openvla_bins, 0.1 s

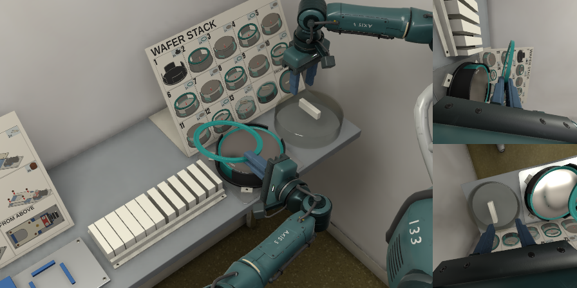R 213 -148 1310, 1 67 74, -78 47 -41, 44. L 75 33 1188, -60 -51 62, 11 -82 -57, 6. Base. Camera 1920, -2 -67 -74

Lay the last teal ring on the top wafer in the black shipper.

128 128 128 128 128 128 102 136 128 137 137 134 120 0 128 128 128
